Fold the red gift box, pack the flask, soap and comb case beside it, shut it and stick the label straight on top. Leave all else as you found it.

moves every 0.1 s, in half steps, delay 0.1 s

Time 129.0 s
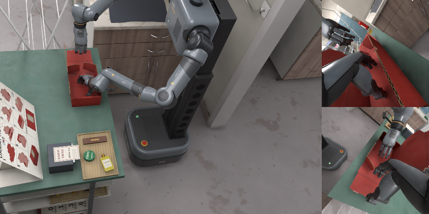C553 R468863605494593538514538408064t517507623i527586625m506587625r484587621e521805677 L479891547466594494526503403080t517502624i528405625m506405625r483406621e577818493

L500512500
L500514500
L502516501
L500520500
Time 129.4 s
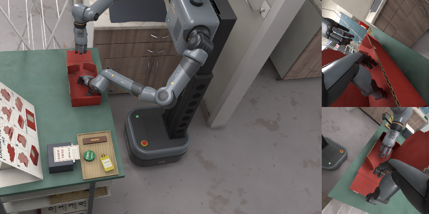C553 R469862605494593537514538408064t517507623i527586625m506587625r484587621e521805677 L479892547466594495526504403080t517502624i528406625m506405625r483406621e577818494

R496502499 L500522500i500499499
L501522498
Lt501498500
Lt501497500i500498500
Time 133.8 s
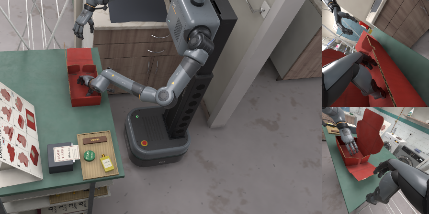C553 R471863629517597484434499425064t517506623i527587624m506587625r484587621e550810706 L479892548465594495526504403077t515500624i528406625m506408625r483406621e577819494

R492506497 Lt502492501i500504501
R490508498 Lt503496501i500502501m500498500
L501528496t503498500i500501500
Lt503499500
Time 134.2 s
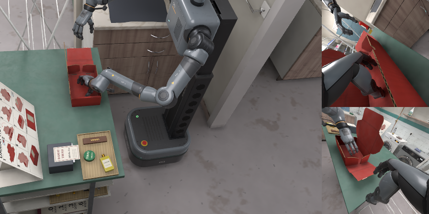C553 R470864629518597484434500425064t517506623i527587624m506587625r484587621e550810705 L479892548465594495526504403074t514498624i528407625m506408625r483406621e576819494

Lt503500500i500500499m500499500
Lt503500500m500499500
R495518502t500496500i500503500m500504500r500504500 Lt503500500i500499501
R491554514497500497500t500494500i501506500m500506500r499506500 Lt503501500i500499501
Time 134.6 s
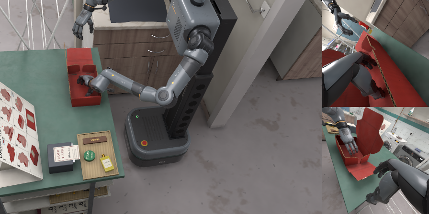C553 R470864629518597484434500425064t517506623i527587624m506587625r484587621e550810705 L479892548465594495526504403076t514500624i528407624m506406625r483406621e576819494

R489582517496500494500 Lm500499500
R491582507498500495500i500503500
R496568492499500497500
R499552478
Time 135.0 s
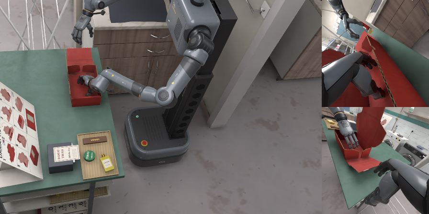C553 R469879632521596482434500425076t517501623i528593624m506593625r483593621e550816701 L479892548465594495525505403077t514500624i528407625m506405625r483406621e577819494

R503536467
R505514457
R507498451
R505484453502496501500
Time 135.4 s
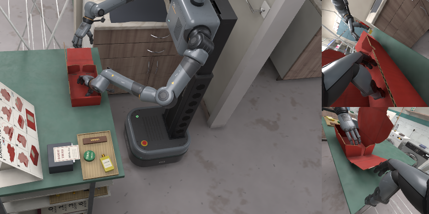C553 R471884624521596482434500425076t517501623i528593624m506593625r483593621e549820697 L479892548465594495525505403077t514500624i528407625m506405625r483406621e576819494

R503476456503490503500 Li500498500
R501468458503488503500
R500466460503486503500
R500464460504484506500 L501528496
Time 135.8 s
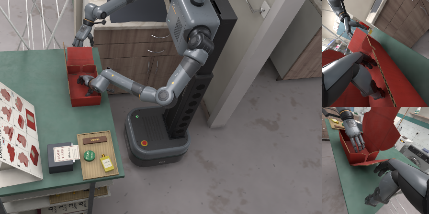C553 R473878615519597485439500421076t517501623i528593624m506593625r483593621e546819695 L479892548465594495525505403077t514499624i528407625m506405625r483406621e576819494

R497464461504482506500
R497464461504480506500
R495472466504484506500i500500501
R497486480503492503500
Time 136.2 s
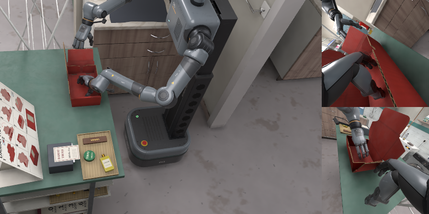C553 R473870607516598491450500413076t517501623i528593624m506593625r483593621e541817693 L479892548465594495525505403077t514499624i528407625m506405625r483406621e576819494

hold
hold
R494504500500500500500
L496504499500500500500
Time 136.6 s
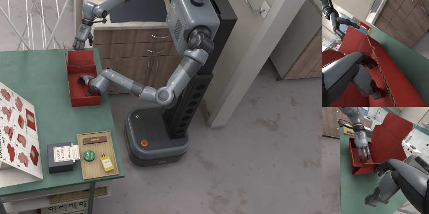C553 R473869606515598492452500412076t517500623i528593625m506593625r483593621e540817692 L479892548465594495525505403077t514499624i528407625m506405625r483406621e576819494

Ri500500499 L498504499499500497500
L498506493t502502500
L500506477498498499500
L499508468t501502500
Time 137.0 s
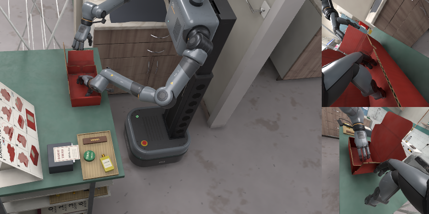C553 R473869606515598492452500412076t517500623i528592625m506593625r483593621e541817692 L478892546466594494526503403079t516501624i528404625m506405625r483406621e577818494

L497512478i500501500
L500514489
hold
Lt502501500i500502500
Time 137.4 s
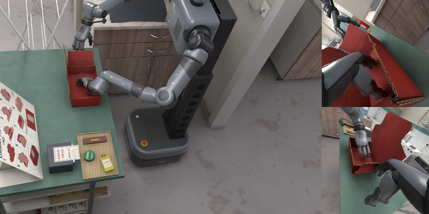C553 R473869606515598492452500412076t517500623i528593624m506593625r483593621e541817692 L478892544465594494526503403080t516501624i528404625m506405625r483406621e577818493

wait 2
L502516494i500503500
L502520494
Ri500500501 L502524494t503501500
L500526494
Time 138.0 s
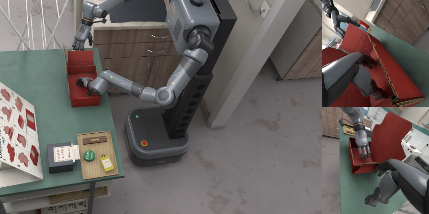C553 R473869606515598492452500412076t517500623i528593625m506593625r483593621e541817692 L478892544465593494526503404081t516502623i528405624m506405625r483406621e577818494

L501526492t503500500i500503501
L501528492
Lt504499500
hold
Ri500501499
Lt504499501
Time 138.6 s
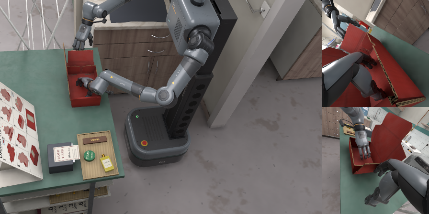C553 R473869606515598492452500412076t517500623i528593625m506593625r483593621e541817692 L478892544465593494526504403081t516503623i528405624m506405625r483406621e576818494

Li500504501
R496502494500498500500 Lt504498501
R495494473501488503500
R494486447504478508500 Lt505498501
R494488436505472510500 L501530492
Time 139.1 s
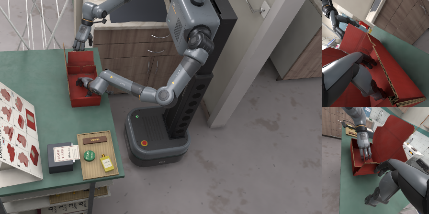C553 R473868603514599493457499410076t517500623i528593625m506593625r483593621e539817691 L478892544465593494526504403081t516503623i528405625m506405625r483406621e576818494

R494494436505470510500 Lt505497501
R495502445504470512500
R494510451502470511500
R495518456502470513500i500501500
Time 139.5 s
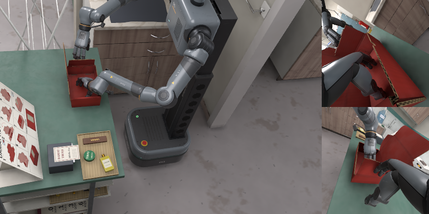C553 R473867590505600499481499402075t517500623i528590625m506593625r483593621e531817681 L478892544465593494525504403081t516502624i528405625m506405625r483406621e576818494

R495522456503472514500
R495526460502472518500i500505500
R493530468500472523500i501507499 Lt505496501
R493536478499476527500i501507499 Lt505496500
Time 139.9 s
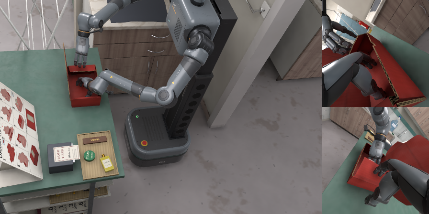C553 R472871583491600499502499400075t517500623i528591625m506593625r483593621e528818675 L478892544465593494525504403081t516502624i528405625m506405625r483406621e576818494

R491536484498480529500
R490536488497484531500i500503500 Li500505501
R489536494497486533500 Lt506496501
R487536500496490535500
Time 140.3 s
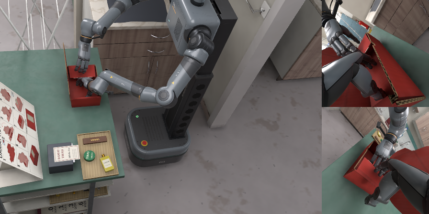C553 R470876580471596495515499401078t517500623i528596624m506593625r483593621e530820675 L478892544465593494525504403081t516502623i528404625m506405625r483406621e576818494

R486534503495494537500i500499500
R485532505495496537500i500497500
R483532505495498537500 Li499506501
R476534506495500532500i500495501
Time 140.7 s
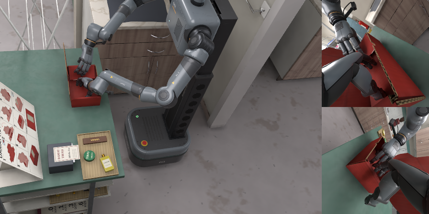C553 R468882580448584489520499402078t517500623i528597624m506593625r483593621e537825678 L478892544465593494525504403081t516502623i528404625m506405625r483406621e576818494

R469534508497500526500
R474526507498500516500i499495501
Ri499495501 Lt506496501i499507500
Ri499495501
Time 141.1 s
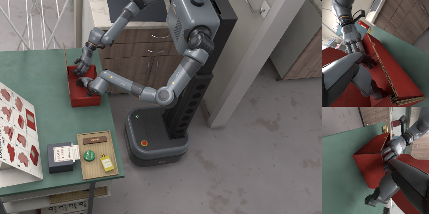C553 R464886581435574485521499402077t517500623i528595624m506593625r483593621e542829678 L478892544465593494525504403081t517502623i528404625m506405625r483406621e576818494

Ri499495501
hold
Ri499495501 Lt506495501
Rt500504500i500498500m500497500r500497500 Li499507501
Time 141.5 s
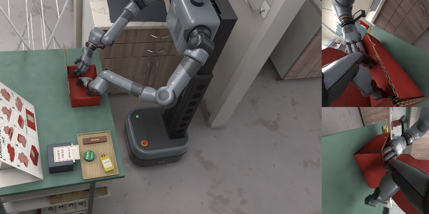C553 R464886582435574486521499402076t517500623i528593625m506593625r483593621e542829678 L478892544465593494525503403081t516502623i528405624m506405625r483406621e576818494

R492506497t500506500i500501500m500495500r500495500
Rt500506500 Lt506494501
R493506495503502499500t500506500m500495500r500495500 Li499508502
R495508496t500506500m500495500r500495500
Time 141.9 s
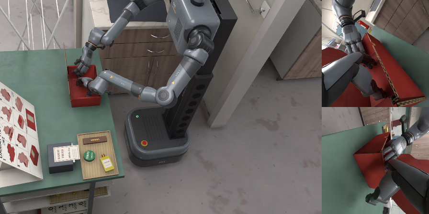C553 R464886581435574486520500402069t517507623i528595625m506588625r484588621e542829677 L478892544465593494525503403081t517502623i528404624m506405625r483406621e576818494

R496510494t500505500i500499500m500501500r500495500
Rt500505500i500499500m500501500r500495500
R495510496503502499500t500504500i500501500r500495500 Lt507494501
R496508494t500504500i500501500r500495500
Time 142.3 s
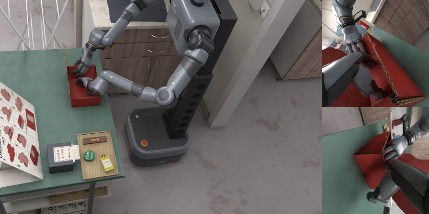C553 R464887581435575487520501402063t517513623i528596625m506588625r484581621e543830676 L478892544465593494525504403081t517502623i528405625m506405625r483406621e576818494

R496508494t500503500i500499500r500495500
R495508496t500503500i500499500r500495500
R495508496503500499500t500503500r500499500 Li499509501
R496508494r500501500
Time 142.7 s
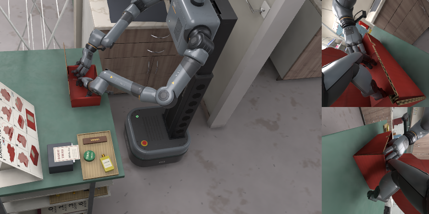C553 R464888580435575488519501402059t517516623i528596625m506588625r485577621e543831675 L478892544465593494525504403081t517502623i528405625m506405625r483406621e576818494

R496510494503502499500t500502500r500501500 Lt507493502
Rt500502500
R495506496t500502500 Li499509500
R495506496t500502500
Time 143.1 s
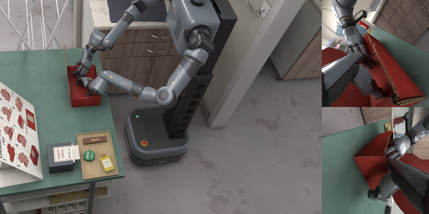C553 R465888579435575489518502402058t517518623i528596625m506588625r485578621e543832674 L478892544465593494525503403080t517502624i528405625m506405625r483406621e576818494

R495506496501500498500t500502500 Lt506493501
hold
R494504498t500502500
R494502498498498499500t499500500i500497501m500499500r499507500 Lt506492500
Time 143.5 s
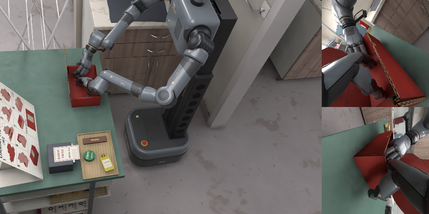C553 R465889579435575489518502402056t517520623i528596625m506588625r485578621e543832674 L478892544465593494526503403080t517502624i528406624m506405625r483406621e576818494

Rt500509498i499492501m500496499 Li499507501
R494502498498498499500t502519495i499485501m500493499
R494502498498498499500t503526493i499482501m500491499
R494502500498498499500t502519494r500499500
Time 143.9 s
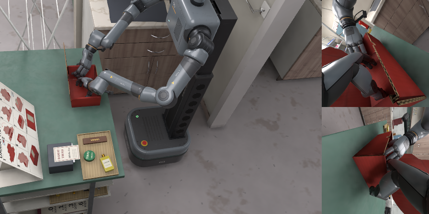C553 R465888579435575487520500402031t518536620i527586626m506582624r484585621e542831675 L478892544465593494526503403080t517502623i528405624m506405625r483406621e576818494

R494502500498498499500t501514495i499485498m500492499r500496500 Lt505492501
Rt501513495i499487497m500492499 Li499508502
R498500495498498499500t501515495i499486497m500491499r500496500
R498500495499496497500t501516495r500496500
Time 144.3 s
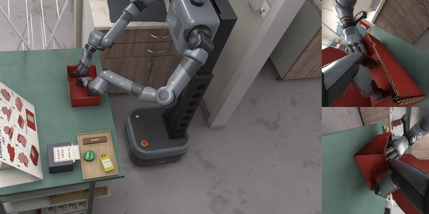C553 R464888579436575485521499402020t518540619i526578625m506575623r484581621e542830676 L478892544465593494525504403080t517502623i528405625m506405625r483406621e576818494

R498500495497496497500t502517493m500493499r500496500 Lt505492502i499508501
R496500494t502519493i499488498m500493499r500496500
R496500494t502519492i499488498m500493499r500496499
Rr500496499
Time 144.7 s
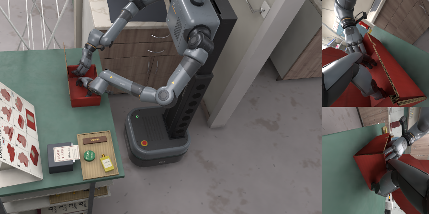C553 R464888580437576483522497403018t518541620i526577625m506574624r485576621e540828677 L478892544465593494526504403080t517502624i528406625m506405625r483406621e576818494

Rt502520491i499487498m500492498r500496500 Lt505491501
Rr500497500 L502530494i499506500
Rr500497500
R496500494m500492498r500497500
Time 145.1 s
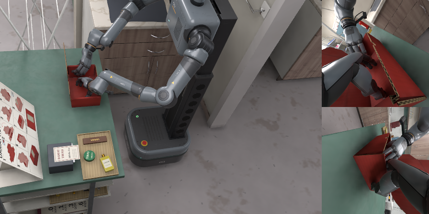C553 R464888580437576483522497403018t518541621i526577625m506573624r485572620e540828677 L478892544465593494526503403080t517502624i528406625m506405625r483406621e576818494

R496498494
R496496494r500497500 Lt504491501
hold
R496494494 Lt504490501
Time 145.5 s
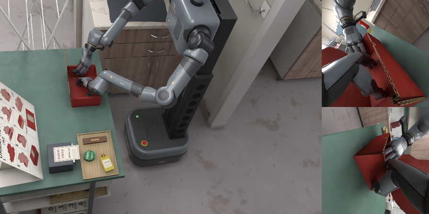C553 R464888580437576483522498403017t518541621i526576625m506573624r485570620e540828677 L478892544465593494526503403080t517502624i528406625m506405625r483406621e576818494

hold
R496492494t501521490m500491497r500497500 Li499506501
R498492495
R498490495m500491497
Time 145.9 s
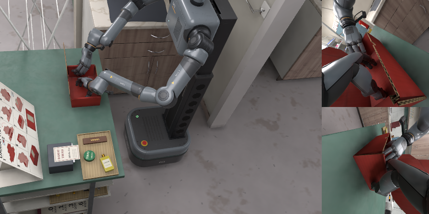C553 R464888580437576484523498403015t518542621i526575625m506572624r485569621e540828677 L478892544465593494526503403080t517502624i528405625m506405625r483406621e576818494

Rt501521490i500489498r500497499 L504528495
Rr500496499
Rt501521490m500491498
Rt501522490i500490498
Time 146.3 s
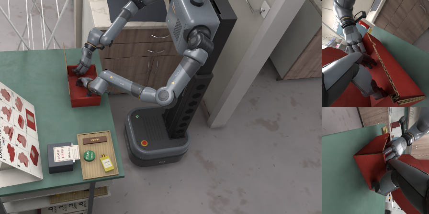C553 R464887580437576484523498403013t518542621i526573625m506571624r485568621e540828678 L478892544465594494526504403080t517501624i528405625m506405625r483406621e577818494

hold
Rt501522489m500491497
R496492492497500501500i500491498 Li499507501
Ri500492498 Lt503491501
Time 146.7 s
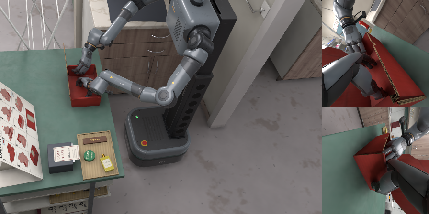C553 R464887580437576484523498403011t518543621i526572624m506570624r486568621e540828678 L478892544465593494526504403080t517501624i528405625m506405625r483406621e577818494

Ri500492498
Rt501522489m500491497
Ri500492499
Ri500493499
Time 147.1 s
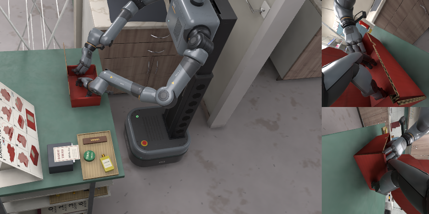C553 R464887580437576484523498403010t518544621i526570624m506569624r486568621e540828678 L478892544465593494526504404080t517502623i528405625m506405625r483406621e577818494

Rt501522489i500493499
Ri500493499
Ri500493499m500491497
R496492492496498499500i500494499
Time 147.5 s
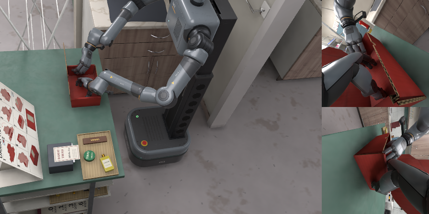C553 R464887580437576484523498403009t518544621i526570625m506569624r486568621e540828678 L478892544465593494526504404080t517502623i528405625m506405625r483406621e577818494

R496490492495494496500i500494498
R496490494493494495500t501522488i500494498r500496499
R496490492492494497500t501523488i500493498m500490496
R496490492491494497500i500494499
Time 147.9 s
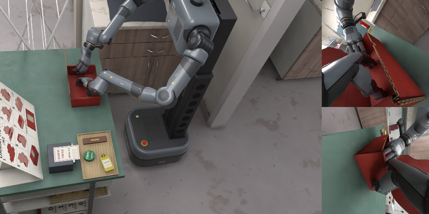C553 R464887581439577479526494404007t518545621i526569624m506568624r486568621e537824680 L478892544465593495526504404080t517502623i528405625m506405625r483406621e577818494

R496490492493494495500i501495499 L504528495
R496490492i501496499
Rt501522488i501496499 Lt502490502
R497490490496500501500i501497499m500491497r500496499
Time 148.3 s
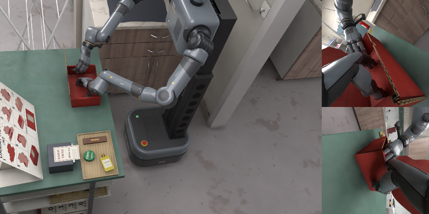C553 R464887581442578476529492405004t518546620i525567624m506567624r486568621e534820680 L478892544465593495526504404080t517502623i528405625m506405625r483406621e577818493

Ri501497499
Rt502522488i501497499
Ri501497500 Lt502491501
Ri501497500
Ri501497500 Lt502492501
Ri501497499
Ri501497499
Ri501497499
R496496492501504503500i501497500 Lt502493500
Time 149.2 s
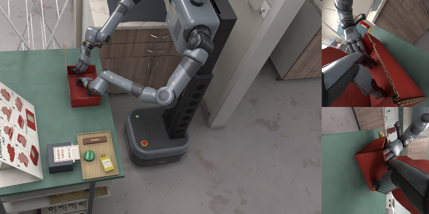C553 R464887581442577475529491405004t518546620i525567624m506567624r486568621e534820681 L478892544465593495526504404080t517501624i528406625m506405625r483406621e577818493

R496500494504506506500i501497500
R496504494506508507500t502522488i501497499
R495506496504508506500t502523488i501496499m500490496 L504526495
R494510498502506505500i501496499m500489496
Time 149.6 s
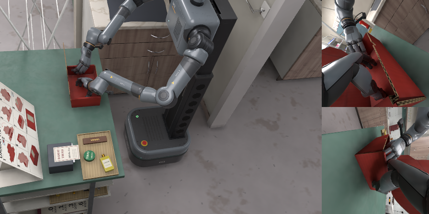C553 R464888581438576481525496403004t517547620i525568624m506567624r486568621e538825679 L478892544465593494527504404080t516502623i528405625m506405625r483406621e577818494

R494516498503504503500i501496499r500495499 L504528495i499506501
R494520500503504503500i501495499r500495499
R494524500i501495499r500495499
R492526499i501495500 L503530497
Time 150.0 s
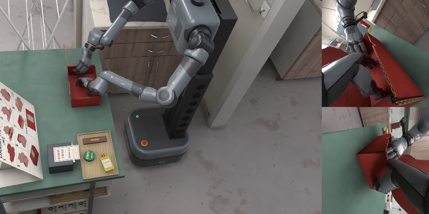C553 R464888581435574482524498403004t516548620i525568624m506568624r485569621e540828678 L478892544464593494527504404080t516501623i528405625m506405625r483406621e577818494

R492528499i501495500
Rt504519490i499489496m500490497r500496499 L503532497t503493501
hold
Lt504493502
hold
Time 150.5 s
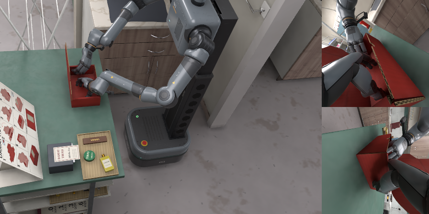C553 R464889581435574482524497403004t516547620i525567624m506567624r485569621e540828678 L478892544464593494527504404080t516501623i528406625m506405625r483406621e577818494

Rt503514494i499493498m500493498r500497499
R491520501504502501500t501504499i500498500m500498500r500499500 Li499505501
R489516500502504505500t500499500i500501500m500501500r500501500
R490510498502504505500t500499500i500501500m500501500r500502500 Lt505493501
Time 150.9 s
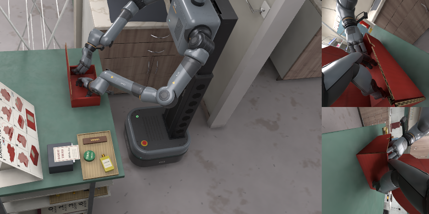C553 R464888581434573483523498403005t516546621i525568624m506568624r485569621e541829677 L478892544464593494527504404079t516501624i528406625m506405625r483406621e577818494

R487506500502502507500t500498500i500502500m500502500r500502500
R488502498501502509500t500498500i500502500m500502500r500503500
R490498498502502507500t500490501i501507500m500506500r499506500 Lt505494500
R492494499500502506500t500477502i501512501m500509500r499509500 L504530495i499504500
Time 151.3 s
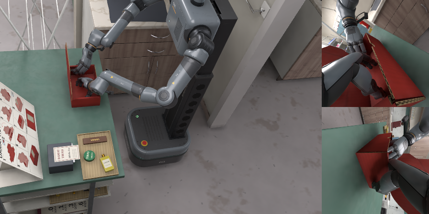C553 R463888580431570484522499402011t516543621i526570624m506571624r485572621e543831677 L478892544465593494527504404079t516501624i528406625m506405625r483406621e577818494

R492490497500502506500i501509501m500507500r499506500
R497486497500502506500t500484501i500504500m500502500r500501500 Lt505495501
R501476498i500498500m500498500r500497500
R506462500501502498500i500497500m500497500
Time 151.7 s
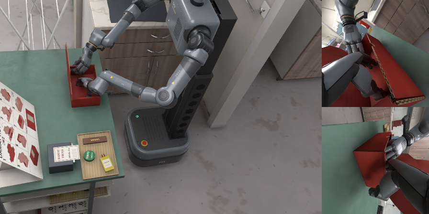C553 R463885580428567484521500402040t516522623i527580625m506578624r485579621e545832677 L478892544465593494526504404080t517502623i528405625m506405625r483406621e577818494

R512450502501504492500i500496500
R515446505503508480500r500499500
R512446513505512470500t500499500 Lt505494501
R507454522500520460500
